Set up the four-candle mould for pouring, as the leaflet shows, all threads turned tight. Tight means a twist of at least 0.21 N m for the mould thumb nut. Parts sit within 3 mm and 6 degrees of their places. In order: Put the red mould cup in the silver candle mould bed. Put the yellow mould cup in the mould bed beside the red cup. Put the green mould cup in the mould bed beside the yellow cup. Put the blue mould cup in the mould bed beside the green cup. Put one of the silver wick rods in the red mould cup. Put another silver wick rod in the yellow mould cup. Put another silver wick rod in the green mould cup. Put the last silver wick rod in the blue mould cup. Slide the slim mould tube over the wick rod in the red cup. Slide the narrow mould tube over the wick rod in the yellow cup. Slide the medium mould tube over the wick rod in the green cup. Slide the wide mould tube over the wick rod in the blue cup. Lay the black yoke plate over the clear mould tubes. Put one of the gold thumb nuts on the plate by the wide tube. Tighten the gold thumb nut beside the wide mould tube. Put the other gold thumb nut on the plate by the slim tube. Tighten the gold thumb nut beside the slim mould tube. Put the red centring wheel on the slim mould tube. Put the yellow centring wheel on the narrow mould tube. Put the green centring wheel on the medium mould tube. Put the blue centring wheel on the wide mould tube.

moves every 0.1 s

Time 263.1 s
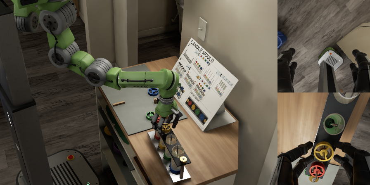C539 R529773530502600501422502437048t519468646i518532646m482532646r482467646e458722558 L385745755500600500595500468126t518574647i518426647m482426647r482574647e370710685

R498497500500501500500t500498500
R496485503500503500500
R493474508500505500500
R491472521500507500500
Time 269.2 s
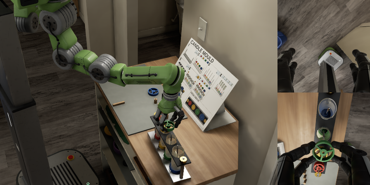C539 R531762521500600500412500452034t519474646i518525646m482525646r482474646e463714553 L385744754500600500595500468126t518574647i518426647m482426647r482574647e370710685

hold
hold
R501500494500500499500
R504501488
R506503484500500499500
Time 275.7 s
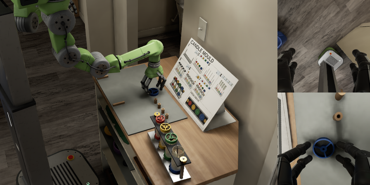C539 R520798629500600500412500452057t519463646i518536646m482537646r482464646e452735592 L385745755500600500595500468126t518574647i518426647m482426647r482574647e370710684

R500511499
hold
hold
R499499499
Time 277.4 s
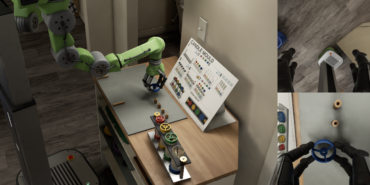C539 R522789624501600500412501452041t519471646i518529646m482529646r482471646e452733590 L385745755500600500595500468126t518574647i518426647m482426647r482574647e370710684

R518470450
R520475446
R521478444
R521482443
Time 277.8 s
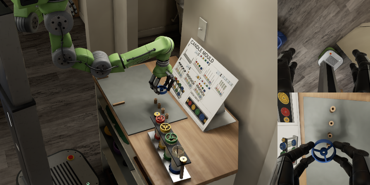C539 R530778603500600501412501452041t519471646i518529646m482529646r482471646e456729584 L385745755500600500595500468126t518574647i518426647m482426647r482574647e370710685

R519484443
R517484443
R515485443
R513485443
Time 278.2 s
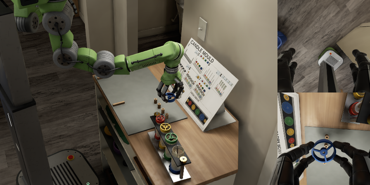C539 R538772579500600501412500452041t519471646i518529646m482529646r482471646e462724576 L385745755500600500595500468126t518574647i518426647m482426647r482574647e370710684

R510485443
R506484442
R503483442
R500482441
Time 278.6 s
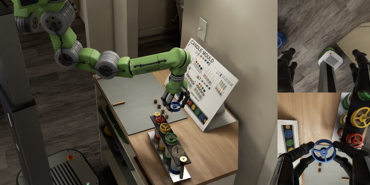C539 R541765554500600501412500452041t519471646i518529646m482529646r482471646e467718566 L385745755500600500595500468126t518574647i518426647m482426647r482574647e370710684

R497483441
R495485442
R493488441
R491493442
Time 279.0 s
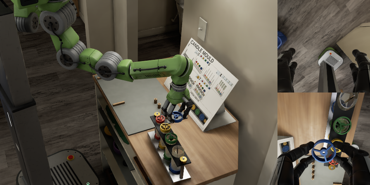C539 R540759530500600501412500452041t519471646i518529646m482529646r482471646e469712556 L385745755500600500595500468126t518574647i518426647m482426647r482574647e370710685

R491498443
R492504448
R493508456
R494508470
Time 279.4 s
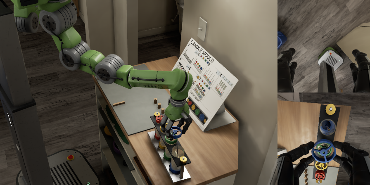C539 R537761508500600501412500452041t519471646i518529646m482529646r482471646e471709545 L385744754500600500595500468126t518574647i518426647m482426647r482574647e370710685

R497504486
hold
hold
hold
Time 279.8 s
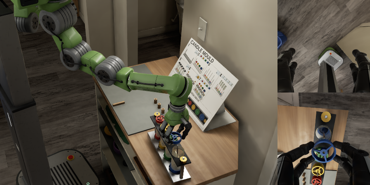C539 R537762504500600500412500452041t519471646i518529646m482529646r482471646e471709543 L385744754500600500595500468126t518574647i518426647m482426647r482574647e370710685

hold
R498499500
R497498500
R498498501
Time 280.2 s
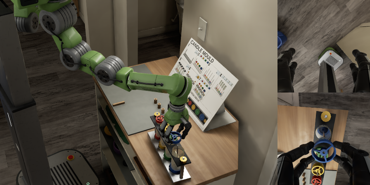C539 R536762504500600500412500452041t519471646i518529646m482529646r482471646e471710543 L385744754500600500595500468126t518574647i518426647m482426647r482574647e370710685

hold
R499499501
hold
R499499499
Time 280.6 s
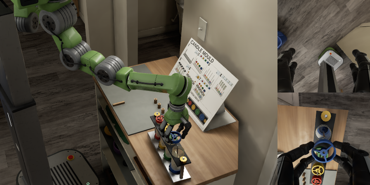C539 R536762504500600500412500452041t519471646i518529646m482529646r482471646e471710543 L385745754500600500595500468126t518574647i518426647m482426647r482574647e370710685

R501500495
R503500490
R505501486
R506502485
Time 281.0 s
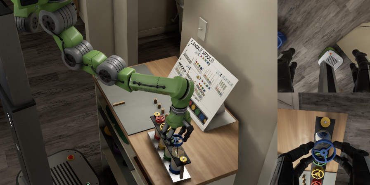C539 R538763500500600500412500452041t519471646i518529646m482529646r482471646e473708541 L385744754500600500595500468126t518574647i518426647m482426647r482574647e370710685

R504505489500500500500
R501507494
R500508498
R500509499
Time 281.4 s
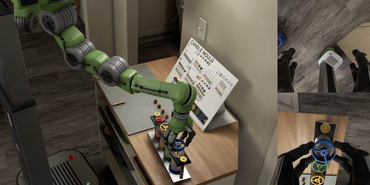C539 R540766497499600501412500452041t519471646i518529646m482529646r482471646e475707539 L385744754500600500595500468126t518574647i518426647m482426647r482574647e370710685

R501509499
R501510500
R500510500
R499509500
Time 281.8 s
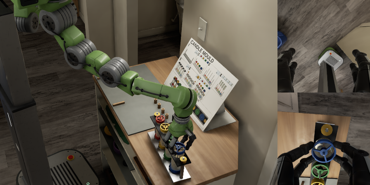C539 R540771497499600500412500452041t519471646i518529646m482529646r482471646e476708538 L385744754500600500595500468126t518574647i518426647m482426647r482574647e370710685

R499507500
R499505500
Ri501487497m501486496r501514496
R498500500
